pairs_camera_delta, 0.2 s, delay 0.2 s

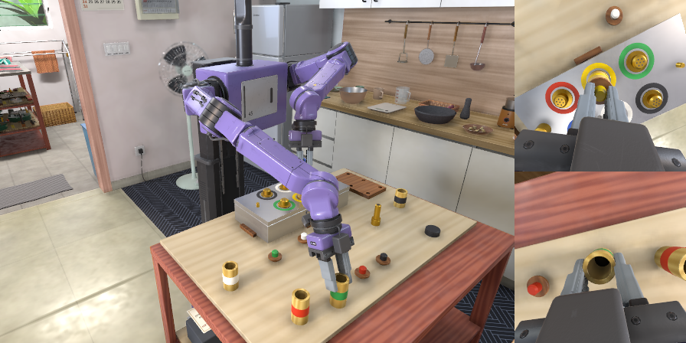R 184 248 795, 22 97 11, -82 24 -52, 36. L 146 -4 1086, 1 99 16, -100 1 -1, 16. Base. Camera 634, -1 -91 -42

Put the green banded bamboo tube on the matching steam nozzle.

R: position x=-11 y=-41 z=+15 rotation rx=+0.0 ry=-2.3 rz=-1.1 grip=-36 | L: position x=+1 y=-8 z=-4 rotation rx=+0.1 ry=+0.0 rz=+0.0 grip=+29 | base forward=+0 left=+0 turn_left=+0.0
